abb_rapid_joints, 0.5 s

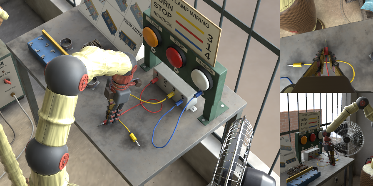R joints -33 11 17 109 10 56 -153, 376 274 874, -26 -1 -97, 0 100 -1, 15. Torso joints 91. Camera -30 -650 2345, 30 52 -80, 86 -51 0
MoveAbsJ [-33.4,11.1,17.0,109.0,9.6,56.0,-152.8], vmax, fine, tool0;
g_MoveTo 15.0;
Set_torso [90.5];

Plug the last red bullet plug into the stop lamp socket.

MoveAbsJ [-33.0,10.0,16.5,109.2,10.2,57.1,-153.1], vmax, fine, tool0;
g_MoveTo 0.0;
